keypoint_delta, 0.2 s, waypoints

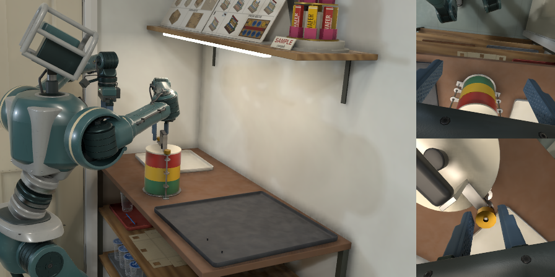R -161 536 2000, 1 100 -1, -98 1 18, 33. L -339 429 1822, -1 100 0, -34 0 94, 110. Base. Camera 725, 1 26 97, 100 -5 0

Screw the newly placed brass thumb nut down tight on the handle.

R500500500467501505532500494 L500500500 B500500500
